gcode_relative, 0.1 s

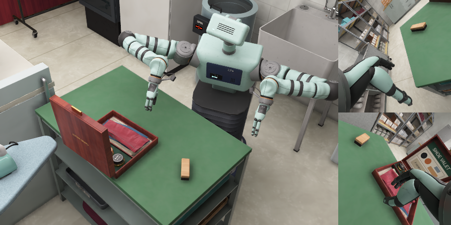R 488 -268 939, 1 -2 -100, 100 -5 1, 36, tips 13 15 105, 18 63 105, 4 63 106. L 440 227 937, -1 0 -100, -100 0 1, 81, tips 13 11 103, 18 -89 104, 3 -90 105. Base. Camera 1726 218 2100, -71 -23 -67, -34 94 4

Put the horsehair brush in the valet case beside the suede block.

T1 G91 G1 X-13.0 Y10.7 Z1.3 A0.1 B-0.1 C0.5 S36.0
T2 G91 G1 X0.0 Y0.0 Z0.0 A0.0 B0.0 C0.0 S80.2
